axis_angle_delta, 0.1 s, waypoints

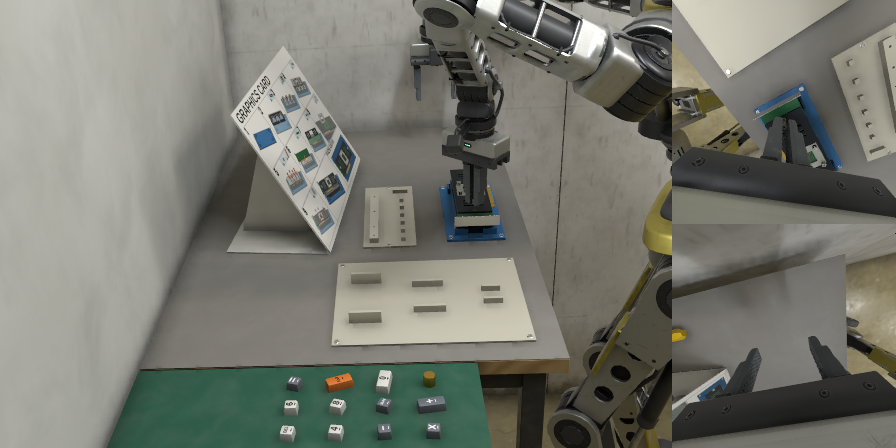R 560 -214 122, 0 0 -100, -88 -48 0, 67. L 315 157 78, 0 0 -100, 97 -24 0, 7. Base. Camera -186 1391 722, 48 -75 -46, -86 -51 -7

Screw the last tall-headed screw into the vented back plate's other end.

right position: 0.0 -0.1 0.0; rotation: 0.95 0.28 -0.12 0.1
left position: 0.2 0.0 -0.1; rotation: 0.80 -0.40 -0.46 0.1; gripper: 0.0
base: 0.0 0.0 0.0
